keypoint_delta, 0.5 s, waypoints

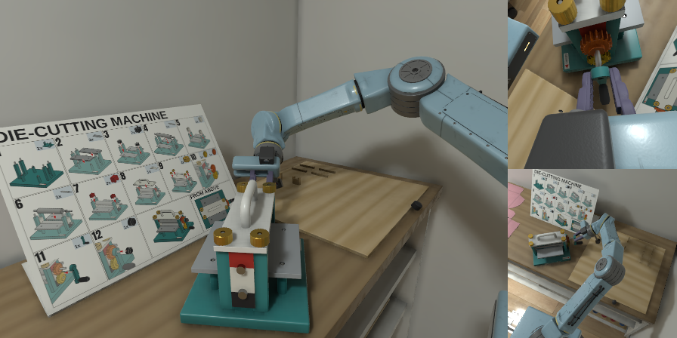R 18 242 562, -11 56 -82, -99 -1 12, 23. Base. Camera 336, -1 32 95, 100 3 0

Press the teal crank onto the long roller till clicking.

R499500493491500501510500499
